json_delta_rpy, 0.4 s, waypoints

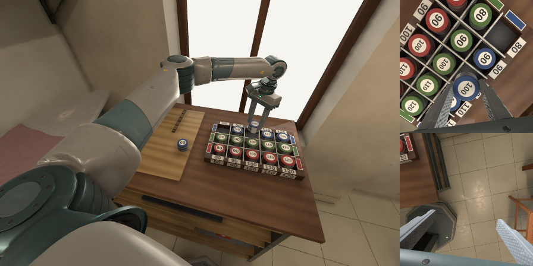R 474 -340 283, 0 0 -100, 0 -100 0, 128. L 732 154 105, -1 0 -100, 38 93 0, 53. Base. Head 35 43. Camera 124 45 579, 59 42 -69, 57 -82 0

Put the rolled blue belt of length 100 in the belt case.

{"right": {"position": {"x": -0.2, "y": 1.4, "z": 0.5}, "rotation": {"roll": 0.0, "pitch": -0.1, "yaw": 0.0}}, "left": {"position": {"x": 2.5, "y": -1.4, "z": -49.9}, "rotation": {"roll": -0.2, "pitch": -0.3, "yaw": 1.0}, "grip": 0.34}, "base": {"forward": -0.6, "left": -0.3, "turn_left": 0.0}}
